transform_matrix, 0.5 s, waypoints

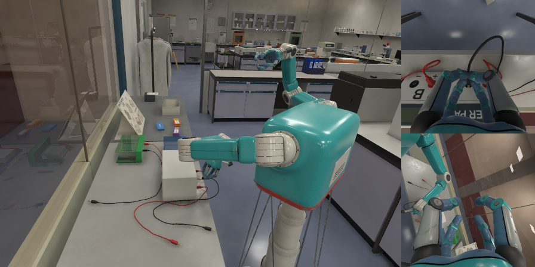R 339 -122 652, 13 97 -21, 95 -6 32, 39, tips 0 -27 123, 26 0 123, 0 26 123, -26 0 123. L 419 116 76, 20 26 -94, -97 -8 -23, 7, tips 0 7 121, 8 0 122, 0 -13 123, -15 0 123. Base. Camera -279 958 813, 61 -68 -41, -73 -69 5
right matrix: -0.295 0.947 0.131 0.339 0.240 -0.059 0.969 -0.122 0.925 0.317 -0.210 0.652; gripper: 0.039; thumb: 0.000 -0.027 0.123; index: 0.026 0.000 0.123; middle: 0.000 0.026 0.123; ring: -0.026 0.000 0.123
left matrix: 0.137 -0.970 0.203 0.419 -0.962 -0.082 0.260 0.116 -0.236 -0.231 -0.944 0.076; gripper: 0.007; thumb: 0.000 0.007 0.121; index: 0.008 0.000 0.122; middle: 0.000 -0.013 0.123; ring: -0.015 0.000 0.123
base: 0.000 0.000 0.000

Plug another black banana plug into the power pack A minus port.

right matrix: -0.296 0.946 0.131 0.338 0.240 -0.059 0.969 -0.122 0.925 0.318 -0.210 0.652; gripper: 0.040; index: 0.027 0.000 0.123; middle: 0.000 0.027 0.123; ring: -0.027 0.000 0.123
left matrix: 0.137 -0.969 0.206 0.424 -0.963 -0.081 0.258 0.117 -0.233 -0.234 -0.944 0.057; gripper: 0.000; thumb: 0.000 -0.005 0.113; index: -0.012 0.000 0.107; middle: 0.000 0.012 0.106; ring: 0.008 0.000 0.108
